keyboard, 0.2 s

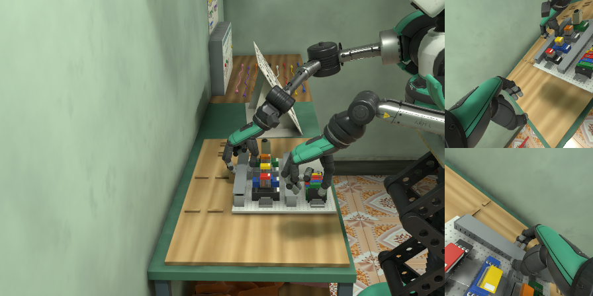R 27 599 1320, -2 100 0, -100 -2 9, 26, tips 15 27 124, 24 68 125, 6 68 125, -10 43 56, -22 42 51. L 162 501 988, -1 100 1, 91 1 -42, 38, tips 14 -20 124, 23 -74 126, 6 -73 126, -10 -40 66, -21 -39 60. Base. Camera 664, -2 38 93, 100 5 0

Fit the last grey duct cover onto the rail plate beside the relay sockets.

R> f3 x15
